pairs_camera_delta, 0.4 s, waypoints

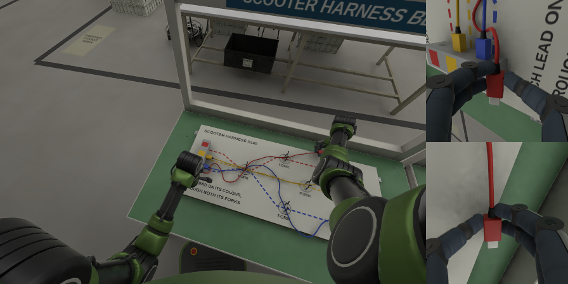R 568 49 974, 0 26 97, -17 -95 25, 12, tips 0 -22 144, 12 5 145, -12 9 146. L -69 143 868, 15 0 99, -28 96 4, 11, tips 0 14 144, 12 -11 146, -12 -17 146. Base. Camera 901, 0 -54 -84

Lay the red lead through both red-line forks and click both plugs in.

R: position x=+3 y=+29 z=-20 rotation rx=-7.2 ry=+6.3 rz=+8.6 grip=-12 thumb thumb_x=+0 thumb_y=+19 thumb_z=-8 index index_x=+0 index_y=-12 index_z=-7 middle middle_x=+0 middle_y=-16 middle_z=-7 | L: position x=+66 y=-55 z=+36 rotation rx=+0.2 ry=+0.5 rz=+0.2 grip=-11 thumb thumb_x=+0 thumb_y=-19 thumb_z=-9 index index_x=+0 index_y=+16 index_z=-7 middle middle_x=+0 middle_y=+16 middle_z=-7 | base forward=-1 left=+0 turn_left=+0.0
